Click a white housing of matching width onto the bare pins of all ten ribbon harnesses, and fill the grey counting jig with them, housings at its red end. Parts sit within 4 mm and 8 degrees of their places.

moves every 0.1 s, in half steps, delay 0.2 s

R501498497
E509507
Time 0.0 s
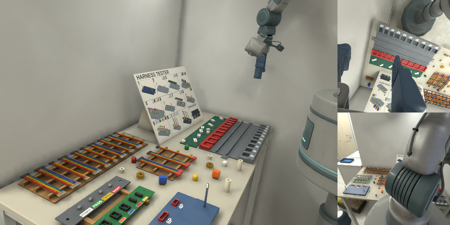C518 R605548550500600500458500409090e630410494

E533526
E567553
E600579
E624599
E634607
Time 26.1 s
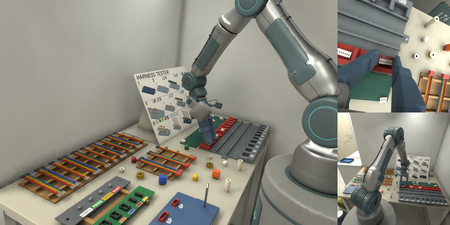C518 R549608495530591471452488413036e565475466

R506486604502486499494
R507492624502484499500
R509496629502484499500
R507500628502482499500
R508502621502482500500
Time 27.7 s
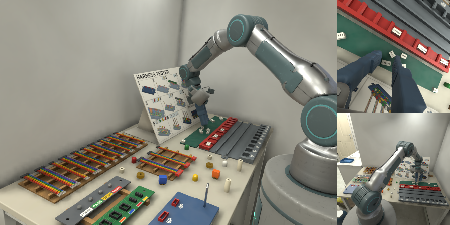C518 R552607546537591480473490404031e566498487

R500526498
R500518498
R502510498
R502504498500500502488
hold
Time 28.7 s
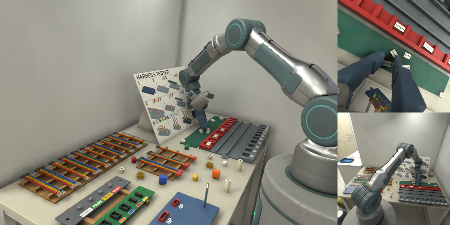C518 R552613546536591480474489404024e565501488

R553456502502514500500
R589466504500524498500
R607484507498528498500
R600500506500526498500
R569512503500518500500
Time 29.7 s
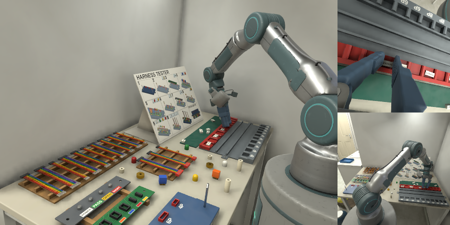C518 R578608548531591472453489413024e581495491

hold
hold
R500498496500500500510
R500498496500500500505
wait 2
R499496498501502502500
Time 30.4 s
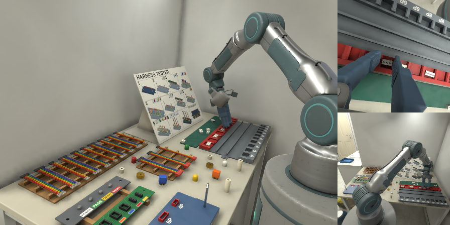C518 R578609547532591472452490413029e581495491

R490486497503508507500
R477476496507516517500
R450476495516534534500
R424486493526550552494
R409494493535558560500
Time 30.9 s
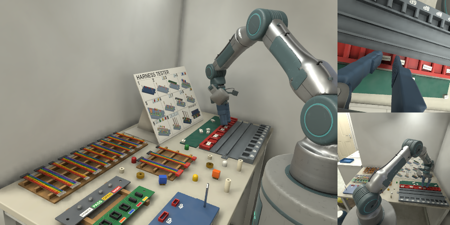C518 R574606547521594473445489417029e583492490

R407502495539560558500
R429508497532548544500
R458512498522532527500
R480510499512516513500
hold
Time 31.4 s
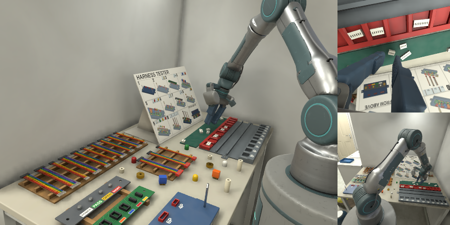C518 R554606547472596504419478445023e589477480

hold
hold
hold
hold
R501510498
R501522498
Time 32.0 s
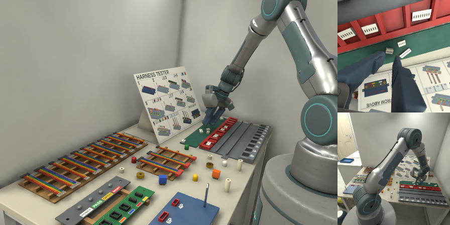C518 R552607547469595509418478448023e589476479

R501524498
R501518498502502501500
R501510498
R501504498500500500488
hold
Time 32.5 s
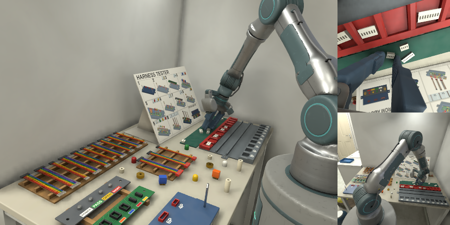C518 R552613547468594510417478448023e589479481

hold
hold
hold
hold
hold
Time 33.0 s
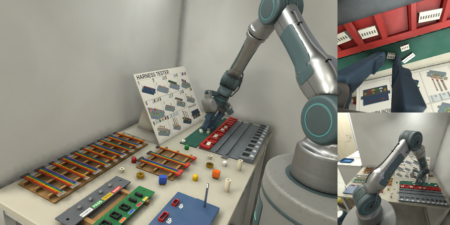C518 R553613547469595509417478448020e588479482

hold
R500496497502500501494
R500480497
R508460503500496500500
R540454524500482500500
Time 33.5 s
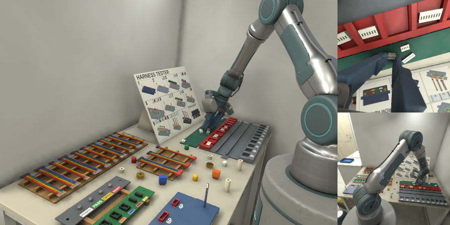C518 R552613547468594509418477448016e589479482

R571462548500468500500
R592478565499458502500
R597492566499454501500
R591502563500456500500
R580506555502462499500
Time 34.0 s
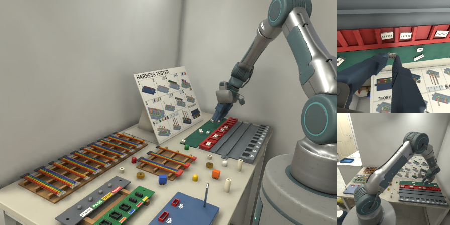C518 R568604558466594501434476429016e597480485

R553514536502476499500
R527520517502488499500
R509514505
hold
R501498497
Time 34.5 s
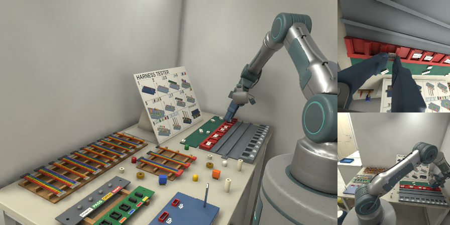C518 R583608569467594492453476415016e606493495

hold
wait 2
R501498497
R501500497500500500510
R502500499500500500505
hold
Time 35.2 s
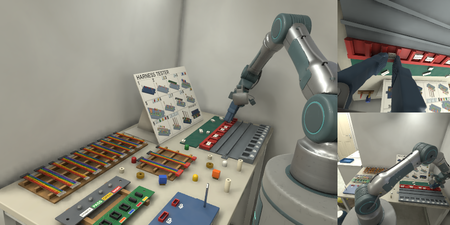C518 R583609569467594493453477415016e606494495

R500498500
R499496498500498500500
R496484500499490494500
R489474505496476482500
R477474512495450463500
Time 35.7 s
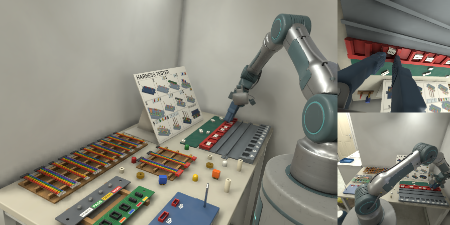C518 R583609569468594492454477414021e606494495

R468484518497428446510
R464494521504418435500
R464500522511418434500
R471504519514434446500
R479508515513452464500
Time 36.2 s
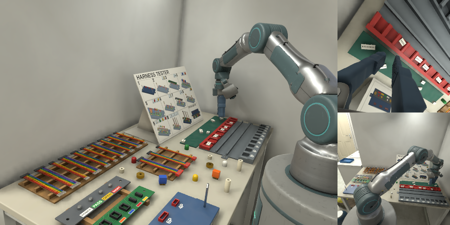C518 R576605574517598486499486401027e588503498

R491506508508472479500
hold
hold
hold
hold
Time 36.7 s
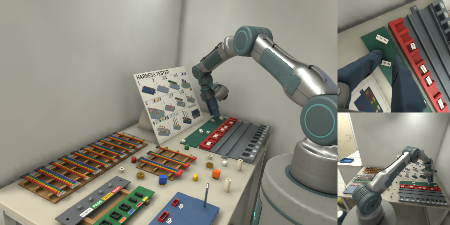C518 R572607577541591502527490404031e575506495

hold
R498510495
R498524495500502500500
R500526496
R502518496
R502508496
R501502498500500500488
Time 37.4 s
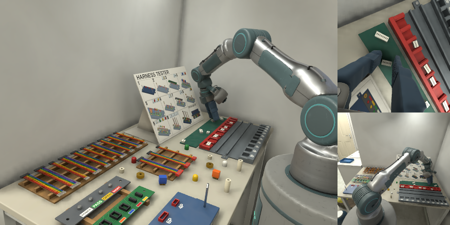C518 R571611576541591501526490404031e574509496

R501500498
hold
hold
R501498498
R502480496504504502493
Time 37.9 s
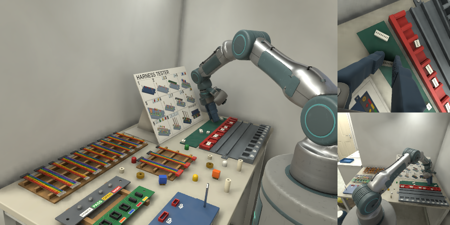C518 R571613576542591501526490404024e574510496

R502464494507514503504
R506460491522542511500
R509472490534570519500
R512482489539588524500
R511488489539596526500
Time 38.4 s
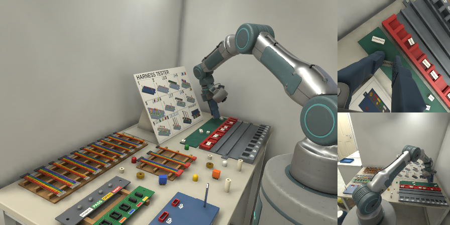C518 R572607576537593503504502400024e576504494

R509492488536598527500
R510492489533598529500
R510492487529600530500
R509494487524600532500
R510496487520600533500
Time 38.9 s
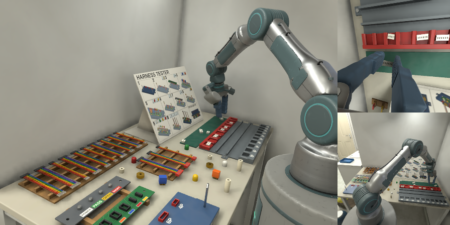C518 R574605573519598510423522440024e584491490

R510496488518600534500
R511496487514600536500
R509496487510600538500
R510496488506600538500
R508498488500598539500
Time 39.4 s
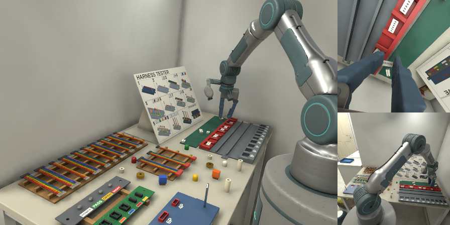C518 R577605570501599517405495530024e591483486

R509498488497598541500
R510500487493598542500
R509500487490596542500
R508500486487594544500
R509502489485588543500
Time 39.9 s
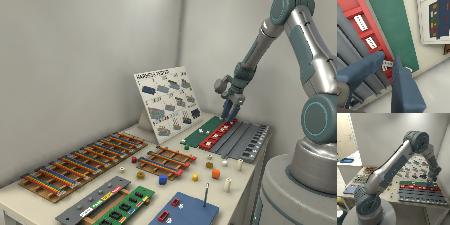C518 R579605568482596523474473593024e598479483

R508504489484578538500
R504510492487552526500
R501514494492528515500
R501510496498512507500
R501502497
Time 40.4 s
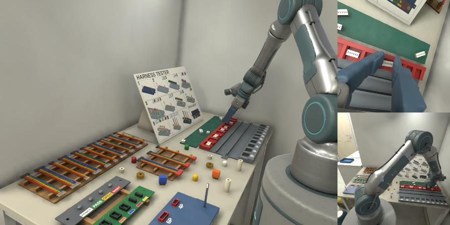C518 R581607566469591528545488589024e604478483

R501496497500500500500
hold
hold
hold
R502498499500506500500
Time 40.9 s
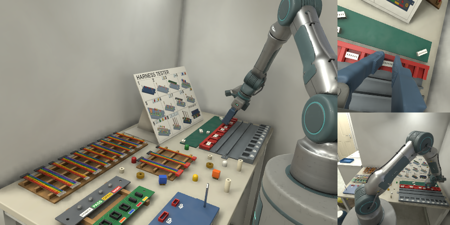C518 R581608565469591528548490587024e605478484

R503498501500512500510
R502498499500508500505
hold
hold
R501496497
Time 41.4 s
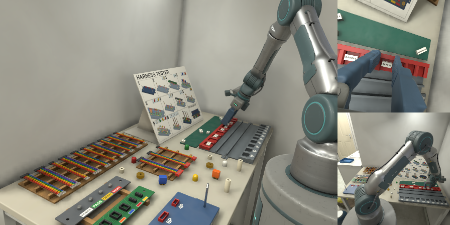C518 R581608566470591529553490585031e604478484

R492486493502496499500
R480476485500490500500
R452476469500478500500
R425484453500468500510
R405492440498460501500
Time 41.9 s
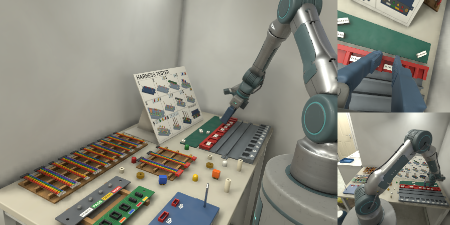C518 R578606564469591528548490587029e603477482

R400496438498456501500
R403498440498456502500
R409500442498458502500
R430506454498468502500
R453510468498478500500
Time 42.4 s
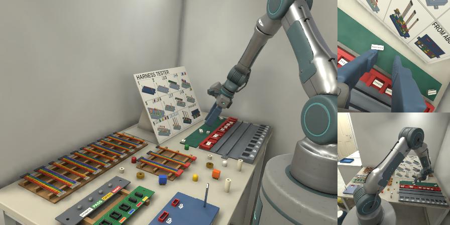C518 R553605549461591514512491599039e593475479

R477508484
R493502493500496502500
hold
R502496498
hold
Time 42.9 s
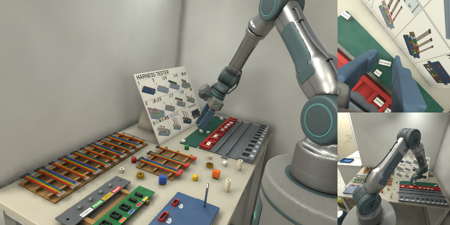C518 R544607544459591507498491600039e588476479

hold
R500510498
R502524498502500500500
R502526498
R502518498
R500508498
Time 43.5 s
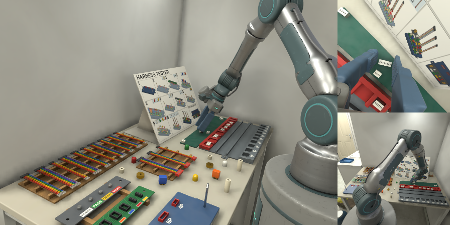C518 R544610544459591507498491600039e587478480

R500502498500500500488
R500500498
hold
hold
R500498498
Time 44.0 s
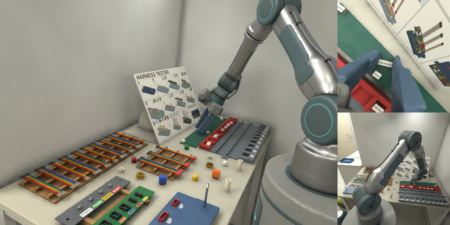C518 R544612544459591507498491600033e587479482

R501482496500496500500
R503464492500488500493
R507460477500460500504
R513470460500428500500
R516482451500408500500
